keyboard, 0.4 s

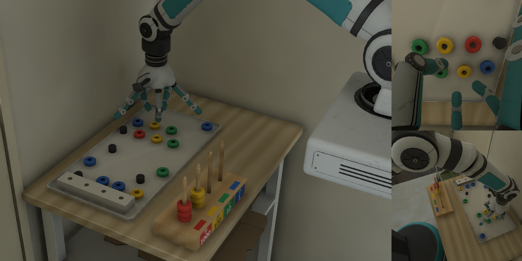R -82 841 1429, 1 100 -1, -15 1 99, 53, tips 0 -35 146, 111 -36 131, 20 28 146, -20 28 146, -112 -36 130. Base. Camera 915, 2 53 85, 100 -3 0

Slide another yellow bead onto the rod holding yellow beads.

> a5 f16 w18 e3
